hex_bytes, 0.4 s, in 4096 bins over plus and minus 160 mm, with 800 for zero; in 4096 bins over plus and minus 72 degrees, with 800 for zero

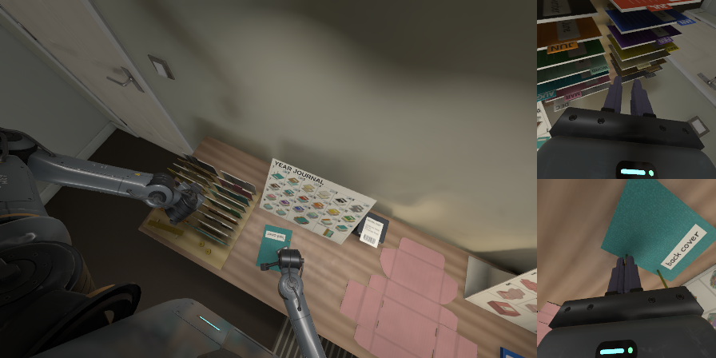R 70 922 -4, 0 100 0, -43 0 90, 4. L -287 742 257, -15 82 56, -72 -48 50, 20. Base. Head 29 68. Camera 981, 0 93 37, 100 0 0

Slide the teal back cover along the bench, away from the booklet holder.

7E37267F77FA8027C1FFF7B08938998767EA878CA0800800800800800
